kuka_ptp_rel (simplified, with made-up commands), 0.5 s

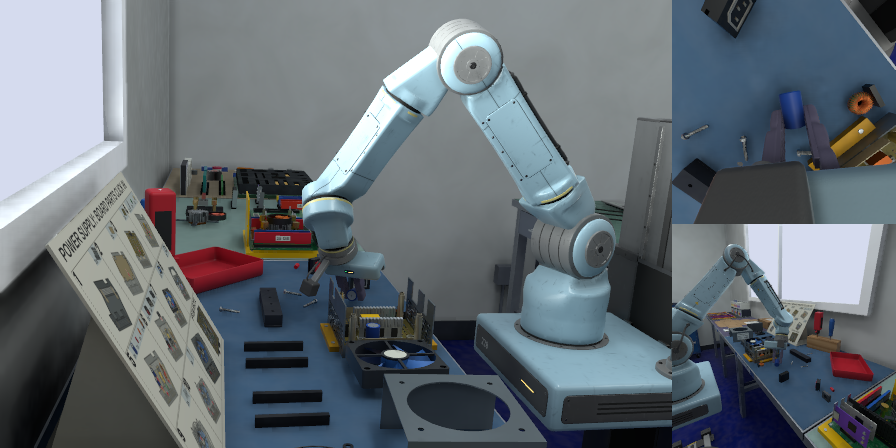R joints -18 37 -27 117 -22 53 110, 449 -82 29, -30 -33 -89, -82 57 6, 20. Torso joints 458. Base. Camera 692 1067 411, -18 -96 -21, -98 17 6

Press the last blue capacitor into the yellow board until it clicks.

PTP_REL {A1 15.87, A2 -4.62, A3 11.98, A4 0.01, A5 11.68, A6 -0.44, A7 -21.46}
GRIP(0.0)
